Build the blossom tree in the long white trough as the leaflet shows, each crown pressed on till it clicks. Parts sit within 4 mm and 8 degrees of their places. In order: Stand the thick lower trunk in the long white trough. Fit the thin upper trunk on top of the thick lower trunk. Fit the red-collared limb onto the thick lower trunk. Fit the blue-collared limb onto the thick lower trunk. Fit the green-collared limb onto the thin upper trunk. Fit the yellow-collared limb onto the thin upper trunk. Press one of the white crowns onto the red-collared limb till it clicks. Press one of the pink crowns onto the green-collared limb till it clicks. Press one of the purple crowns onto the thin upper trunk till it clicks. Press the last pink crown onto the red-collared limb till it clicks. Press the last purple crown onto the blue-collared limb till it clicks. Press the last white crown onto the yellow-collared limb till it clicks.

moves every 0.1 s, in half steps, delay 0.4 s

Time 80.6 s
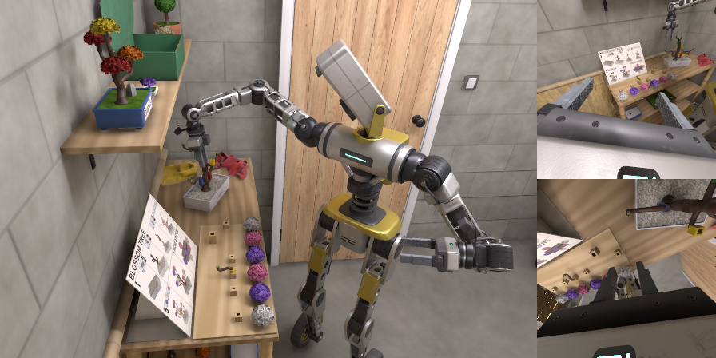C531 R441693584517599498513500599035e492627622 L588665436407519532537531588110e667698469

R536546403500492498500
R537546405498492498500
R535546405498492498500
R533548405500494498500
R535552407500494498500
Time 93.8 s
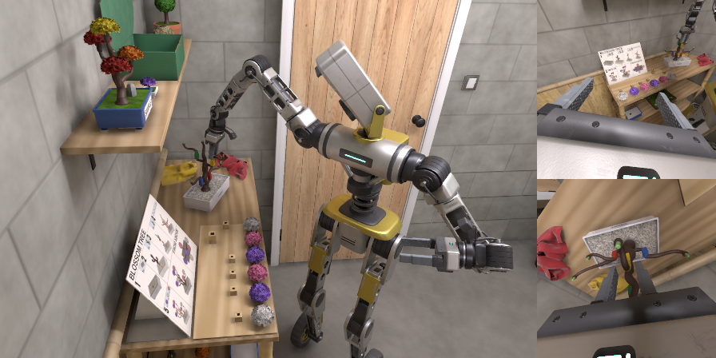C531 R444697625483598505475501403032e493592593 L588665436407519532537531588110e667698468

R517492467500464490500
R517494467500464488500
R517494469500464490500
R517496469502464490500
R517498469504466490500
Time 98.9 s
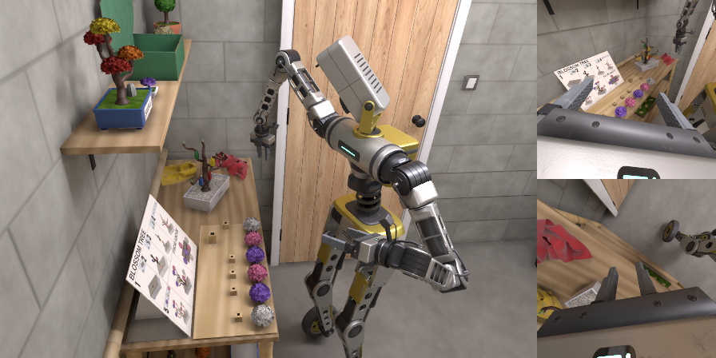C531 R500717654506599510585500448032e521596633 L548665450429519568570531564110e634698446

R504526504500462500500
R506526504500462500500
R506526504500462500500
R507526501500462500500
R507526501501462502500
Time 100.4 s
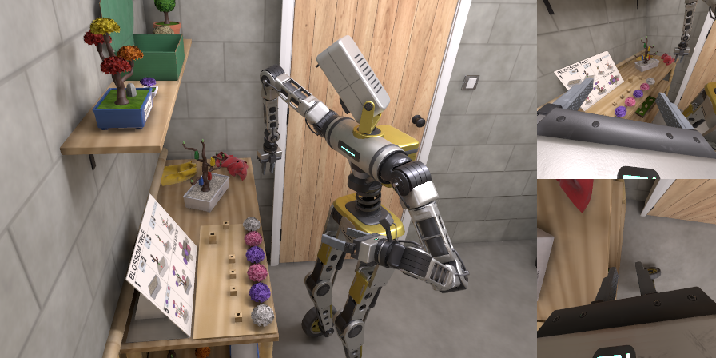C531 R506738654492599513586500551032e504614629 L548665450429519568570531564110e634698446

R510520475506462508500e487528496
R512518470506464508500e492526502
R511516463507464510500e497528508
R512514456508464512500e500528513
R513510446507464514500e505532520
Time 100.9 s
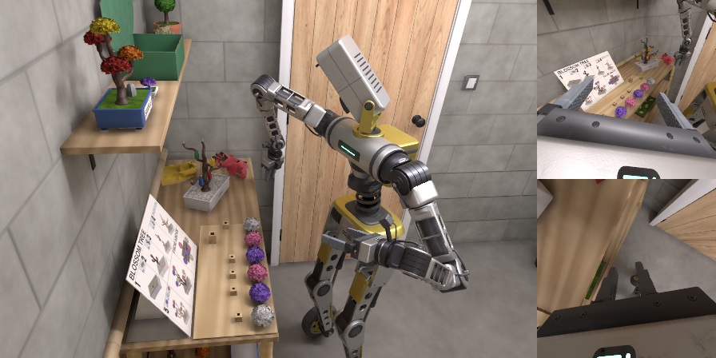C531 R508744648482597513561501579032e497623625 L548665450429519568570531564110e634698447

R514508435507466519500e513534536
R516502420507472523500e538540566
R516496411508476525540e568550596
R512492420507482523540e587556602
R506492436505488520536e599560596
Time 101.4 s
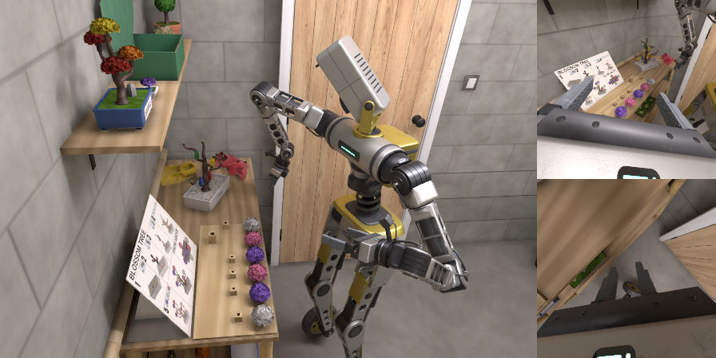C531 R511747635467594512535501594032e498631629 L548665450429519568570531564110e634698446

R504492446505490518500e622566587
R504492446503490519500
R502490436504488521500e657596553
R501488426505488522500e632608519
R496488412503486523500e603612491
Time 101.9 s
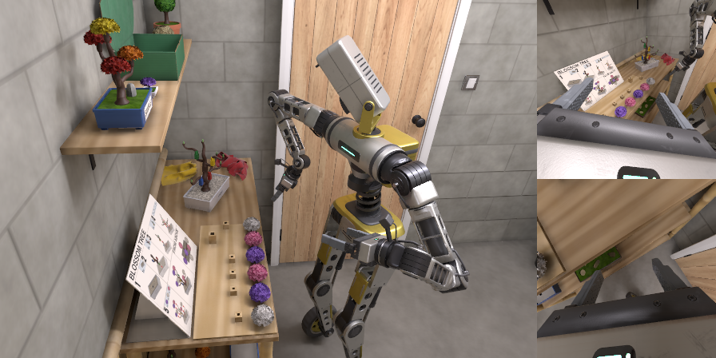C531 R514745616448585512522500598086e522646654 L548665450429519568570531564110e634699446

R488488401502484526500
R477488393503480528500e576616451
R460486393502480526500e546600444
R442488402499480521500e506578445
R424492420498480514500e474556457
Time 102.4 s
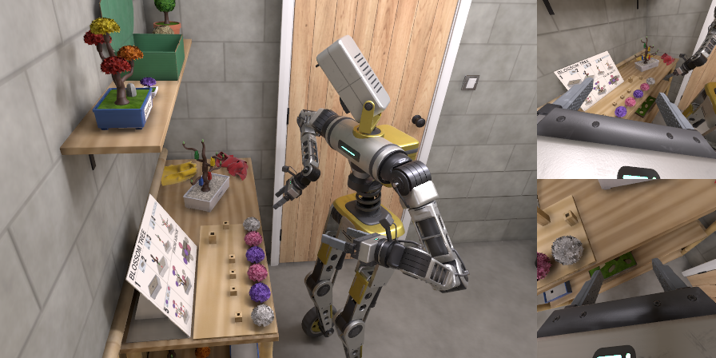C531 R513742595430571507510500599086e555674658 L548665450429519568570531564110e634698446

R421498441498482510500
R435498463498488505500
R457500481498492501500
R479500495
hold
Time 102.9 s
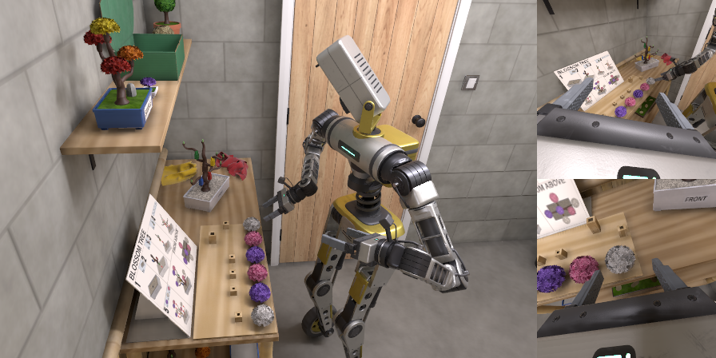C531 R495739571418557494492500600086e556694644 L548665450429519568570531564110e634698446

hold
hold
hold
hold
hold
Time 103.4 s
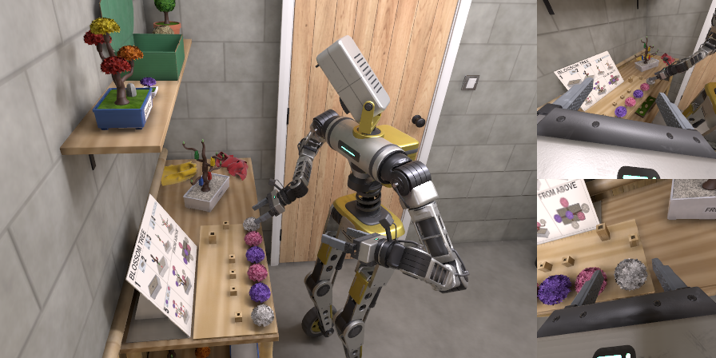C531 R491739570419557491490501599086e552695643 L548665450429519568570531564110e634698446

R491522500502500499500
R481542498
R477550498
R477548498
R481544498
R484534499
R490520498
hold
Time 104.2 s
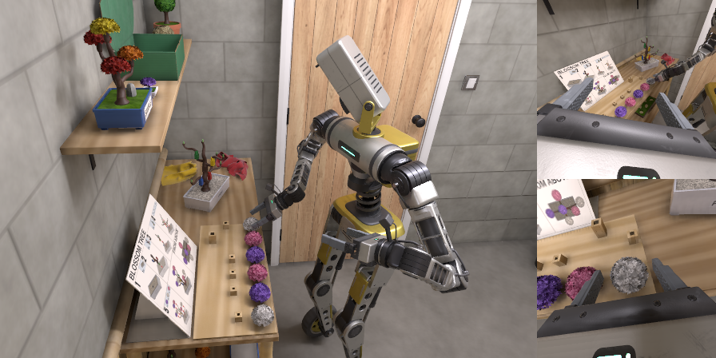C531 R487749569419558492490500599086e552698640 L548665450429519568570531564110e634698446

hold
R501500502500500500460
R501500502500500500460
R500500500500500500460
R500500500500500500490
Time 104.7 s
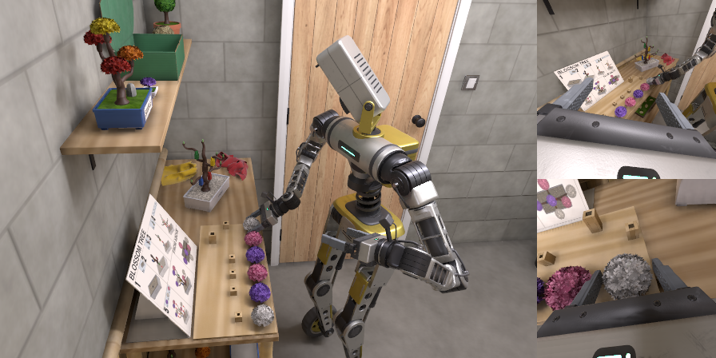C531 R484754569419558492490500599086e551699638 L548665450429519568570531564110e634698446

R500500500500500500490
R500500500500500500490
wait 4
R500478500
R500456504
R496442522500508496500
R489438546500518491500
R487436572501524488500
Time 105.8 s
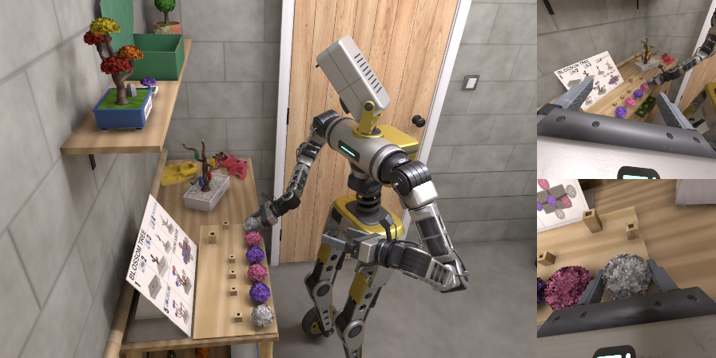C531 R485752569419558492490500599071e551699639 L548665450429519568570531564110e634698446

R484438589502528486500
R483442596499528485500
R483444596498526487500
R486450583500520491500e474396547
R489460568499514494500e490410534
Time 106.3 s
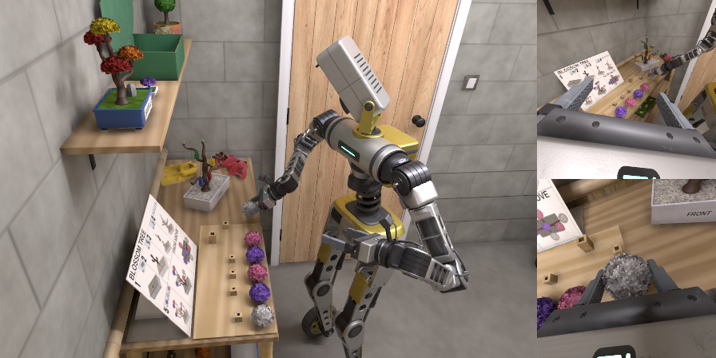C531 R482734586425566506508500600071e546688648 L548665450429519568570531564110e634698446

R491466558498510496500e520438526
R489464559499506498500e566480520
R488460569501504502500e605510512
R488458578e620522503
R488456587500492509500e636518490
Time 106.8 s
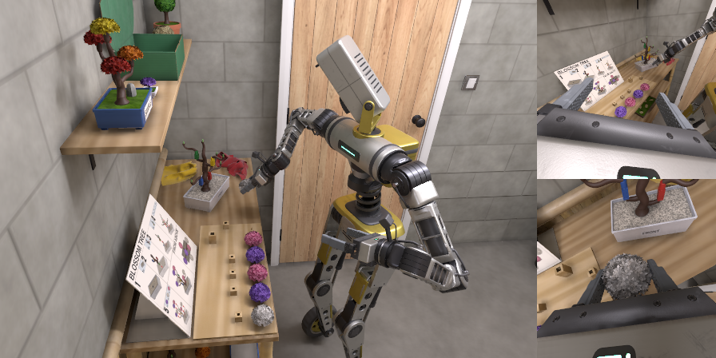C531 R479724604431571514521501598071e543664660 L548665450429519568570531564110e634698446

R488454596501484515500e639514477
R485458604503482519500e621516469
R480466606503484519500e584520467
R474480609502494517500e546528472
R470492609502506513500e513540478
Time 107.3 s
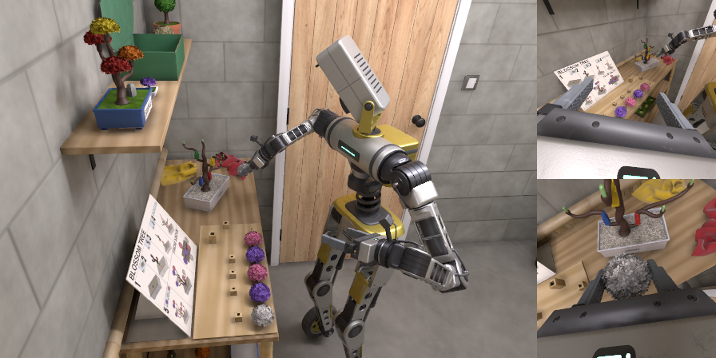C531 R476713625427568511517502598071e575667659 L548665450429519568570531564110e634698446

R466506606502518508500e487550482
R463516599502524504500e468546489
R471520575500522500500
R480514546500518500500
R492508520502510499500
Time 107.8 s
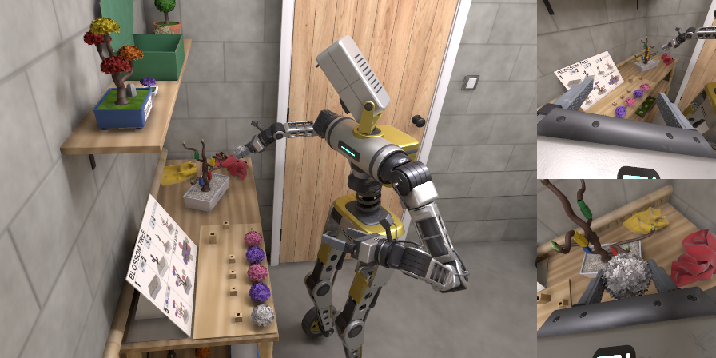C531 R469709654419558512516503599071e585675652 L548665450429519568570531564110e634698446

R496502506
hold
hold
hold
hold
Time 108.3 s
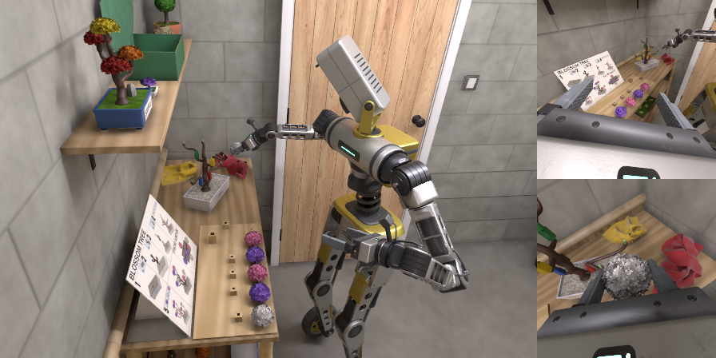C531 R464712665421557522529503596071e580680652 L548665450429519568570531564110e634698446

hold
R480498505
R455496513
R430494522
R417494526
R412496526e411486515
R420498524e420486509
R444506517
